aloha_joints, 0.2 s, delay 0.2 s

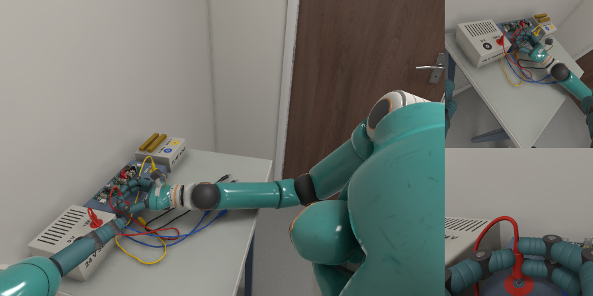R joints 30 23 -23 93 -26 -24 140, 653 -148 83, 98 21 -3, 21 -98 5, 2, tips 0 -12 130, 12 7 130, -12 9 131. L joints 47 59 -3 114 -81 79 -73, 460 172 279, 32 -74 -59, -65 -63 43, 126, tips 0 75 145, 12 -74 147, -12 -74 147. Torso joints 480. Base. Camera 202 327 574, 27 -82 -51, -96 -29 -3
[0.817, 1.037, -0.046, 1.997, -1.421, 1.383, -1.283, 1.00, 0.000, 0.075, 0.145, 0.012, -0.074, 0.147, -0.012, -0.074, 0.147, 0.526, 0.394, -0.393, 1.616, -0.449, -0.416, 2.444, 0.02, 0.000, -0.012, 0.130, 0.012, 0.007, 0.130, -0.012, 0.009, 0.131, 0.480, 0.000, 0.000, 0.000]

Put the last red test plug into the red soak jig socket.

[0.817, 1.037, -0.046, 1.997, -1.421, 1.383, -1.282, 1.00, 0.000, 0.075, 0.145, 0.012, -0.074, 0.147, -0.012, -0.074, 0.147, 0.516, 0.384, -0.387, 1.608, -0.461, -0.402, 2.444, 0.00, 0.000, 0.011, 0.111, 0.012, -0.012, 0.117, -0.012, -0.012, 0.117, 0.480, 0.000, 0.000, 0.000]
